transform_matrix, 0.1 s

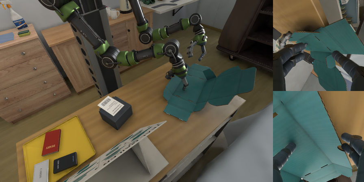R 581 86 849, -12 25 -96, -96 22 17, 93, tips 0 -55 145, 12 54 147, -12 55 146. L 561 313 898, 26 -74 -62, 66 61 -44, 55, tips 0 36 145, 12 -36 147, -12 -36 147. Base. Camera 867 -492 1430, -52 46 -72, 71 70 -8
right matrix: -0.258 -0.959 -0.116 0.581 -0.943 0.223 0.247 0.086 -0.211 0.173 -0.962 0.849; gripper: 0.093; thumb: 0.000 -0.055 0.145; index: 0.012 0.054 0.147; middle: -0.012 0.055 0.146
left matrix: -0.705 0.658 0.264 0.561 0.292 0.609 -0.737 0.313 -0.646 -0.443 -0.621 0.898; gripper: 0.055; thumb: 0.000 0.036 0.145; index: 0.012 -0.036 0.147; middle: -0.012 -0.036 0.147
base: 0.000 0.000 0.000

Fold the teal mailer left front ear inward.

right matrix: -0.266 -0.950 -0.164 0.575 -0.942 0.221 0.251 0.087 -0.202 0.221 -0.954 0.836; gripper: 0.078; thumb: 0.000 -0.047 0.146; middle: -0.012 0.054 0.146
left matrix: -0.646 0.744 0.170 0.512 0.358 0.492 -0.794 0.308 -0.674 -0.452 -0.584 0.887; gripper: 0.056; thumb: 0.000 0.037 0.145
base: 0.000 0.000 0.001
